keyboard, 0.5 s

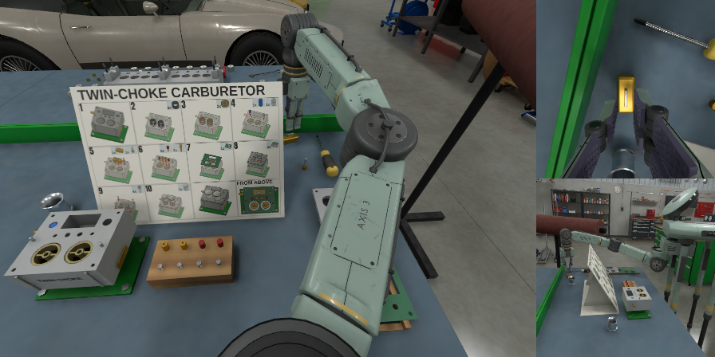R 72 384 637, 0 100 0, 39 0 -92, 18. Base. Head 13 45. Camera 1318, 0 70 71, 100 0 0

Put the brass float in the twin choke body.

> f28
